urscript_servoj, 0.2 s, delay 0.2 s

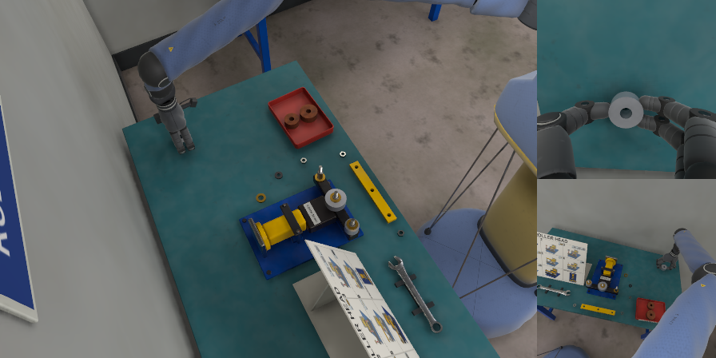R joints 95 36 -126 49 -67 23 13, 966 -568 25, 0 0 -100, -6 100 0, 36, tips 0 -33 159, 15 26 160, -15 25 160. Torso joints 751. Base. Camera 909 352 1182, -11 -50 -86, -93 35 -8
servoj([1.6648, 0.6269, -2.1931, 0.8542, -1.1675, 0.4098, 0.2264])
rq_move(195)
set_thumb([0.000, -0.033, 0.159])
set_index([0.015, 0.026, 0.160])
set_middle([-0.015, 0.025, 0.160])
set_torso([0.751])
set_base([0.000, 0.000, 0.0000])

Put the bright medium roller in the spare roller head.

servoj([1.7824, 0.6701, -2.1696, 0.9688, -1.2710, 0.3891, 0.2251])
rq_move(220)
set_thumb([0.000, -0.020, 0.154])
set_index([0.015, 0.015, 0.155])
set_middle([-0.015, 0.014, 0.156])
set_base([0.000, 0.000, 0.0002])
